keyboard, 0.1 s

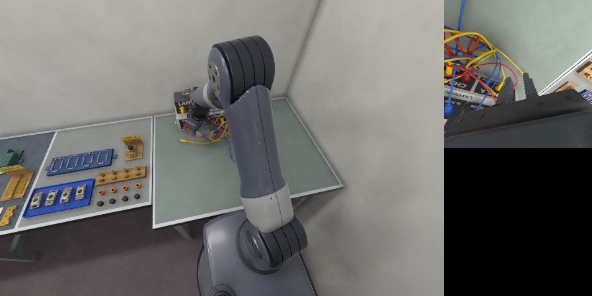R -120 623 533, -22 97 12, -49 0 -87, 24. Base. Camera 753, 0 82 58, 100 0 0

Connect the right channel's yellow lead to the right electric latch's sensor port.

> a17 f13 w4 q3
